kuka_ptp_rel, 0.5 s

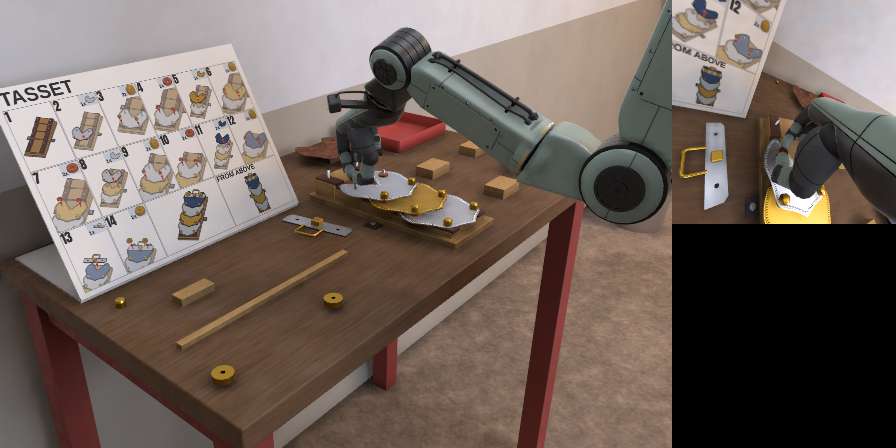R joints -15 5 109 -21 -84 33, 590 79 853, 0 0 -100, 93 -36 0, 4, tips 23 39 129, 25 69 131, 8 54 78, -13 51 69. Torso joints 660. Base. Camera -190 783 1277, 69 -58 -43, -65 -76 -1

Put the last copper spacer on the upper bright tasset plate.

PTP_REL {A1 -0.01, A2 -0.19, A3 -0.61, A4 -0.04, A5 0.74, A6 0.30}
GRIP(0.3)
